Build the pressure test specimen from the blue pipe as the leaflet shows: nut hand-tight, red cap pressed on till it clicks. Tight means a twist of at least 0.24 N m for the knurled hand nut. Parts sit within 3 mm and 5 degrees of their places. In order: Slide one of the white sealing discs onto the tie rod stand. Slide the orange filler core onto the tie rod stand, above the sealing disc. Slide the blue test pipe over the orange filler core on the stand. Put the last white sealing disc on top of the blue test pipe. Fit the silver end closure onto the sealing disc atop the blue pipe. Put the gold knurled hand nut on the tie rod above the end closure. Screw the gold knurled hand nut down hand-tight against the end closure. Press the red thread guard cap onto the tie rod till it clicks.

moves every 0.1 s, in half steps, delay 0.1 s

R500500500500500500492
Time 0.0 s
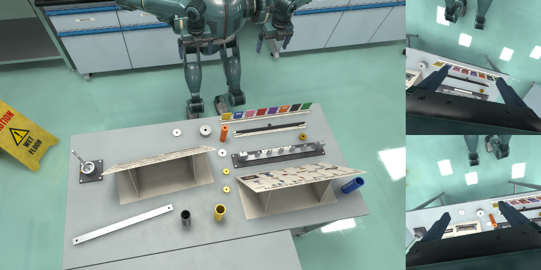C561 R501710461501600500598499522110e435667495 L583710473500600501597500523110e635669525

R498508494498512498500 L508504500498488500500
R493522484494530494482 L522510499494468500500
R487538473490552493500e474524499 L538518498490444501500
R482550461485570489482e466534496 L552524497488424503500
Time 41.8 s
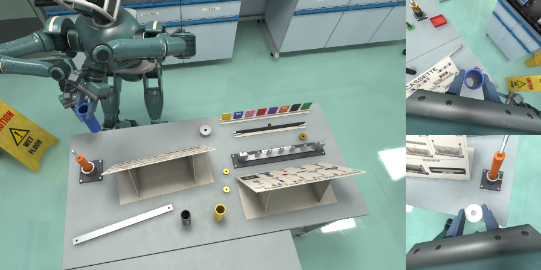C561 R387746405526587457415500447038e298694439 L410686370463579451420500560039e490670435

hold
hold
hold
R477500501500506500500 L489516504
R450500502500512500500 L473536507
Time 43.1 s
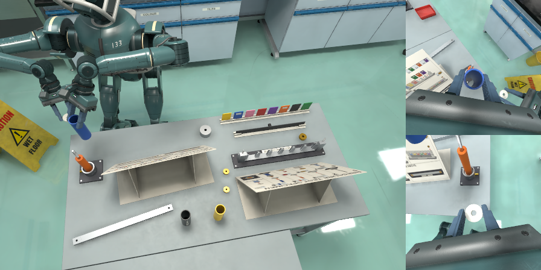C561 R366746405519586454408500462038e283700453 L394708375463579451421500561039e483674430

hold
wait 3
L499498498
R499500498
hold
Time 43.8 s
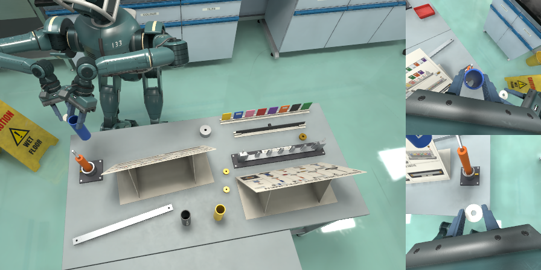C561 R366746405519586454408500462038e283700453 L393709375463579451421500561039e483674429

hold
hold
L488502483
L474504466
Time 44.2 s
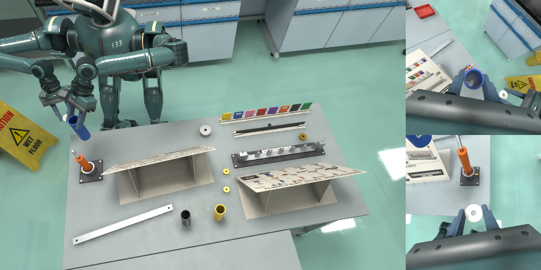C561 R366746405519586454408500462038e283700453 L393709374463579451421500561039e483674429

L462508449
L456510443
L462526449
L474544464e467518483
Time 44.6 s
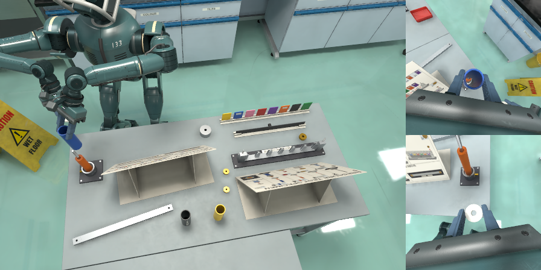C561 R366746405519586454408500462038e283700453 L385711364463579452421500561039e474677425

Re501492502 L487560481e487518487
L496566493
L500560500
L500542500
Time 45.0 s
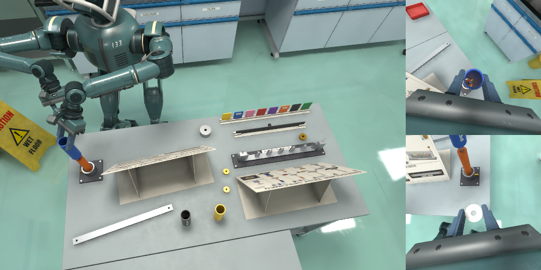C561 R366746405519586454408500462038e283699453 L382724360463579451421500561039e470681422

L500528500
L501520502
L501516502
L500516500
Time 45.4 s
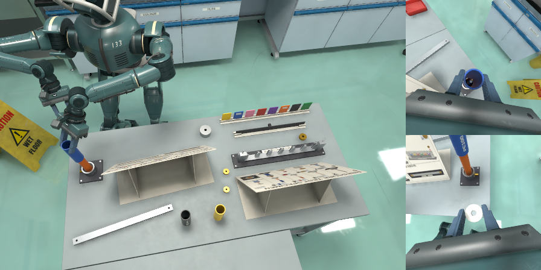C561 R366746405519586454408500462038e283699453 L382729360463579451421500561039e470683420

hold
L500504500
hold
hold
L500522500
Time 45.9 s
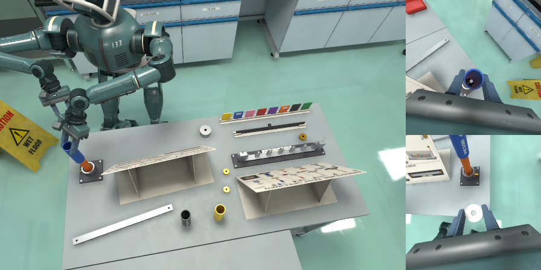C561 R366746405519586454408500462038e283699453 L382731360463579451421500561039e471684420

L500548500
L500574500
L502582499
L500580500e496526489
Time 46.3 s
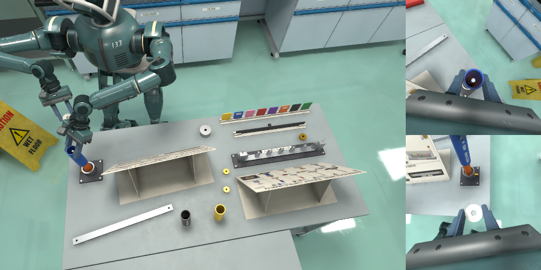C561 R366746405519586454408500462038e283699453 L382742360463579451421500561039e471687419

L500564500e495522491
L500546500e496518493
L500534500e496514495
L500528500e497510497
